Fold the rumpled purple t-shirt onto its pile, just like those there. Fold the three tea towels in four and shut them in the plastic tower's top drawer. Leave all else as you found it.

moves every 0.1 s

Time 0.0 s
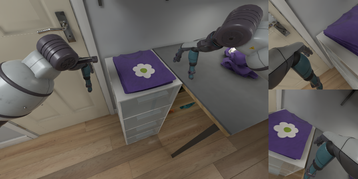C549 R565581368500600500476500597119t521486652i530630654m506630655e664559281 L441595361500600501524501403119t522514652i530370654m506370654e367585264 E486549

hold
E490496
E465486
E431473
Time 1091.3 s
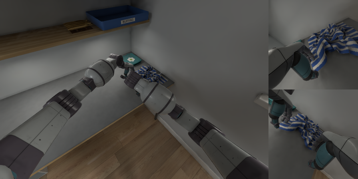C548 R517656389499600500569500572046t521525653i530591655m506591654e587626299 L489659443500600500442500418046t521475653i530409655m506409654e421601322 E500549

hold
hold
R503503502499497500500
R505505504498493501500
R506506504497492502500
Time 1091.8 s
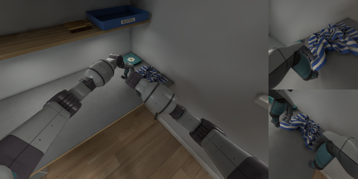C548 R518657390499600499566501576046t521525653i530591655m506591654e589626299 L489659443500600500442500418046t521475653i530409655m506409654e421601322 E500549

R506506504497492503500
R506506504497492503500
R506506505498491502500
R505506504498491502500
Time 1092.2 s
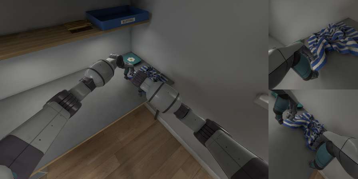C548 R520659392497600494556507583046t521525653i530591655m506591654e593625298 L489659443500600500442500418046t521475653i530409655m506409654e421601322 E500549

R505506504498492502500
R505506505498494502500
R504507505498496502500
R503508505499497501500
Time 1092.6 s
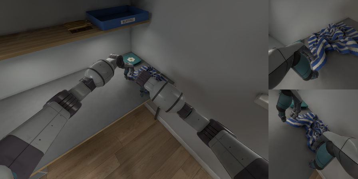C548 R522662393495599490547511587046t521525653i530591655m506591654e596624298 L489659443500600500442500418046t521475653i530409655m506409654e421601322 E500549

R503508504499497501500
R502505503
R500503501
R498503497500502500500m500501500
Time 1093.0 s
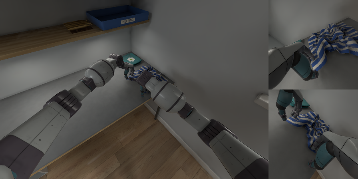C548 R523664395494599489545512589045t521525653i530591654m506591654e597624297 L489659443500600500442500418046t521475653i530409655m506409654e421601322 E500549

R495503494500503500500e498501500
R494503492500504500500
R493503492499504500500i500498500 L500500500
R493503491499505500500
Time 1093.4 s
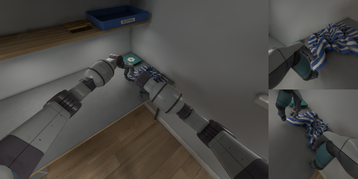C548 R521664392494599491550511586047t521525653i530594655m506592654e596625297 L489660443500600500442500418046t521475653i530409655m506409654e421601322 E500549

R493503491499505500500i500497500
R493503492499505500500i500496500
R494503493499505500500
R494503493499505500500i500496500
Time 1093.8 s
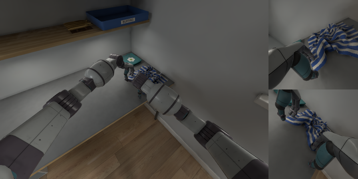C548 R518664390493599491556511582046t521525653i530592655m506592654e593627296 L489659443500600500442500418046t521475653i530409655m506409654e421601322 E500549

R493503493498505500500
R493503493498505500500
R493503493499505500500i500497499
R493503493499505500500i500497499
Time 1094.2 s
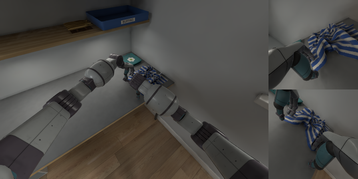C548 R516664387493599492562511578046t521525653i530591655m506592654e589628296 L489660443500600500442500418046t521475653i530409655m506409654e421601322 E500549

R494502493499504500500
R496498496500503499500
R498494498502501498500
R499491500503500497500i500501500
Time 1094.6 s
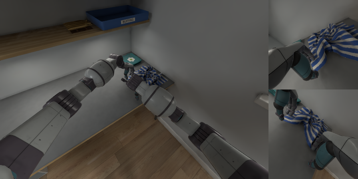C548 R514663385494600493565509575045t521525653i530589654m506592654e587629296 L489659443500600500442500418046t521475653i530409655m506409654e421601322 E500549

R500492500
R500495500501500499500i500502501
hold
hold
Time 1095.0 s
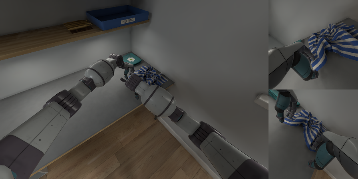C548 R514661385496600495565506575046t521525653i530591655m506592654e587629296 L489659443500600500442500418046t521475653i530409655m506409654e421601322 E500549

hold
R506500506501500499500 L501501499500499500500
R511500511502500498500 L503502499500498500500
R514500513502500498500e508493504 L504502499500497500500
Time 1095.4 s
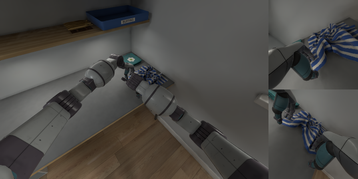C548 R517661389498600497565504575046t521525653i530591655m506592654e588628297 L490660443500600500444500417046t521475653i530409655m506409654e421601322 E500549

R513501513502500498500e508494504 L504502499
R513500513502500499500e507495503 L503502499500498500500
R512501512502500499500e506497502 L503503498500498500500
R508501509502500499500 L502502499
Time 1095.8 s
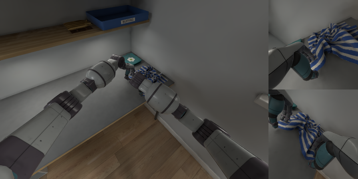C548 R523661394500600500566500575046t521525653i530591655m506592654e591625298 L491660442500600500446500416046t521475653i530409655m506409654e421602321 E500549

R503505503 L501504500
R500507501 L500505500501500499500
R500506501 L500504500
R500506501501500499500 L500505500
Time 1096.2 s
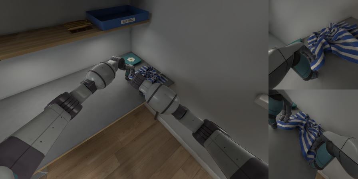C548 R523663395500600500566500576046t521525653i530591655m506592654e591626298 L491662442501600501446501416046t521475653i530409655m506409654e422603321 E500549

R500507500 L500505500
R501507500 L500505500
R501506501 L500504500
hold
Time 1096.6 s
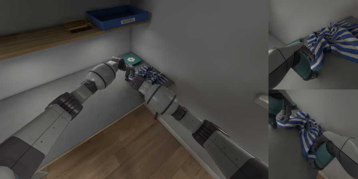C548 R523665395501600501566499576046t521524653i530591655m506592654e591626298 L491664443501600501446502416046t521475653i530409655m506409654e422604321 E500549

hold
Ri500500499 Lm500500501
Rt501500500
Rt501502500i500497500m500499500 Lt501498500i500503500m500501501
R501503501t501505500i500496500m500495500 L501503501t500495500i500506500m500504500
R502503502 L501503502i500506500m500505500
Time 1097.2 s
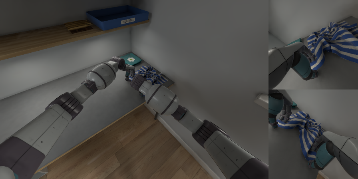C548 R523665395500600501565499576043t521525653i530588654m506589654e591626298 L491664443501600502446502416041t521473653i530413655m506411655e422604321 E500549

R502504503t500505500i500495500m500495500 L502504503t500495500i500506500m500505500
R503504504t500506500i500496500m500495500 L502504503t500495500i500506500m500505500
R503504504i500496500m500495500 L502504503t500495500i500506500m500505500
R503504504t501507499i500495500m500495500 L501504504t500494500i500506500m500505500
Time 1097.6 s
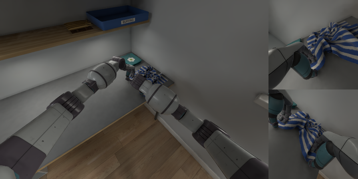C548 R524665396500600501565500576037t521526654i530583654m506583654e591626298 L492664444501600501446501416032t521471654i530420655m506416655e424603322 E500549

R503504504t501508499m500495500 L501504504t500493500i500506500m500505500
R504504504i500496500m500495500 L501504504t500493500i500506500m500505500
R503504503i500495500m500495500 L502504503t500492499i500507500m500505500
R503504503t500505500i500496500m500495500 L502504503t500491499i500507500m500505500
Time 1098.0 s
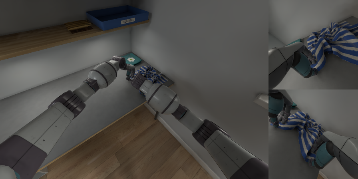C548 R525665397500600501565499576027t521530653i530578655m506577655e591626298 L493664445501600501446501416019t521465654i530428655m506422655e425602323 E500549

R503504504t500506500i500495500m500495500 L502504504t501492499i500507499m500505500
R503504504t500506500i500495500m500495500 L502504504t501494500i500507500m500505500
R504505503t500508500i500495500m500495500 L501504503t500494500i500506500m500505500
R504505503t500509499i500495500m500495500 L501504503t500494500i500507499m500505500
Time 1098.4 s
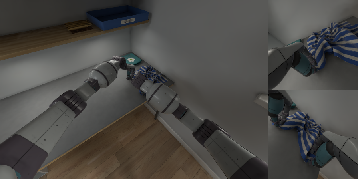C548 R525665398500600501565500576019t521532654i530572655m506571655e592626299 L493663446501600501446501416007t521459654i530436655m506428655e427602324 E500549

R504505503t500510499i500495500m500495500 L502505503t500492500m500506500
R503505504t500510499i500494500m500494500 L502505504t500492499m500505500
R503505504i500494500m500494500 L502505504t500490499m500506500
R503505504t500508499i500494499m500494499 L502505504t500489499m500506500
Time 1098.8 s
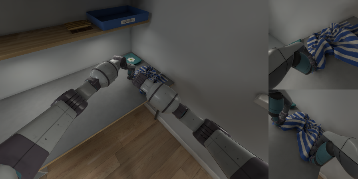C548 R526665399500600501565499576006t521538654i530565655m506564655e592625299 L494663447501600501446501416000t521456655i529441654m506435655e428601324 E500549

Rt500509499i500494499m500495499 Lm500505499
Rt500509499 Lt502486496i500503499m500503498
Rt500509499 Lt503472490i499512495m501508496
Rt501509499 Lt505459482i499521490m501513493
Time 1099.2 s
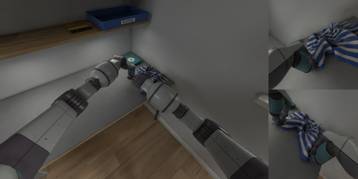C548 R526665400500600501565499576000t521542654i530561654m506561655e592625299 L494663447501600501446501416000t520453655i529441654m506437655e429601325 E500549

Rt501510499 Lt506456479i499524488m501514493
Rt501510499
Rt500511499
Rt501513497i500496499m500497499
